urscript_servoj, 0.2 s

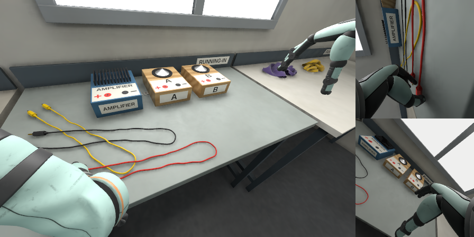R joints 21 107 47 111 144 -120 78, 428 -361 260, 0 0 -100, 100 0 0, 81, tips 13 -10 103, 18 89 104, 3 90 105. L joints 141 39 -115 138 122 -125 150, 421 165 9, 0 71 -70, -100 0 -1, 18, tips 11 -18 104, 12 -61 105, 5 -37 62. Torso joints 103. Base. Head -17 25. Camera 253 -29 362, 68 -26 -69, -28 -96 9
servoj([0.3737, 1.8671, 0.8287, 1.9386, 2.5131, -2.0978, 1.3647]) # right
rq_move(0) # right
set_thumb([0.013, -0.010, 0.103]) # right
set_index([0.018, 0.089, 0.104]) # right
set_middle([0.003, 0.090, 0.105]) # right
servoj([2.4539, 0.6779, -2.0020, 2.4017, 2.1268, -2.1731, 2.6167]) # left
rq_move(198) # left
set_thumb([0.011, -0.018, 0.104]) # left
set_index([0.012, -0.061, 0.105]) # left
set_middle([0.005, -0.037, 0.062]) # left
set_torso([0.103])
set_base([0.000, 0.000, 0.0000])
set_head([-0.2978, 0.4394])

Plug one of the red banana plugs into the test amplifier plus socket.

servoj([0.3738, 1.8721, 0.8277, 1.9342, 2.5134, -2.0948, 1.3614]) # right
servoj([2.4444, 0.6829, -2.0029, 2.4028, 2.1169, -2.1706, 2.6139]) # left
rq_move(254) # left
set_thumb([0.013, -0.023, 0.104]) # left
set_index([0.013, -0.056, 0.105]) # left
set_middle([0.005, -0.036, 0.062]) # left
set_base([0.000, 0.000, -0.0002])
